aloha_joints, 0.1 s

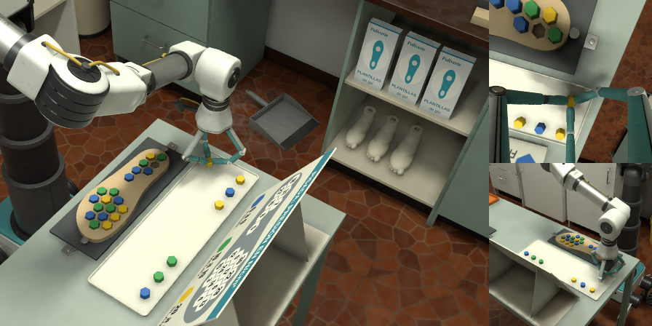R joints 71 2 -110 87 71 -72 15, 468 131 2, -1 -5 -100, 24 97 -5, 12, tips 0 -11 166, 12 7 167, -12 7 167. Torso joints 478. Camera 979 -755 1143, -29 61 -74, 86 51 9
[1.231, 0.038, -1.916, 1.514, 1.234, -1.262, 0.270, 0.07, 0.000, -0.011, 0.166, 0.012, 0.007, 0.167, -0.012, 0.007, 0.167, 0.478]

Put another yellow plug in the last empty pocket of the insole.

[1.259, 0.096, -1.917, 1.646, 1.219, -1.284, 0.284, 0.00, 0.000, -0.007, 0.164, 0.003, 0.003, 0.162, -0.003, 0.002, 0.162, 0.478]
